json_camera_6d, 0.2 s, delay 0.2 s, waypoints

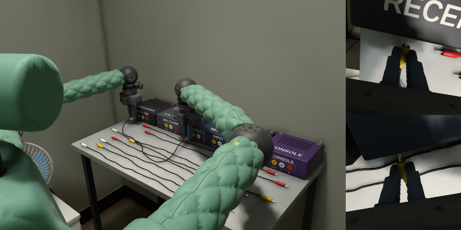R 61 89 1330, 5 92 40, 74 23 -63, 11. L -193 10 1544, 5 92 39, 74 23 -63, 11. Base. Camera 1431, -5 -92 -40
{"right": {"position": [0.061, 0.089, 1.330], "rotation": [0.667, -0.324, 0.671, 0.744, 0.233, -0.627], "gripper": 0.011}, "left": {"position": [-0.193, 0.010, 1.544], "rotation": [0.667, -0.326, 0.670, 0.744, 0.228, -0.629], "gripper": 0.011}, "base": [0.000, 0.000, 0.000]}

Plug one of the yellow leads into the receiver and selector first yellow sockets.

{"right": {"position": [0.072, 0.084, 1.342], "rotation": [0.673, -0.325, 0.665, 0.738, 0.232, -0.633], "gripper": 0.000}, "left": {"position": [-0.183, 0.005, 1.555], "rotation": [0.660, -0.325, 0.677, 0.750, 0.227, -0.622], "gripper": 0.000}, "base": [0.000, 0.000, 0.000]}
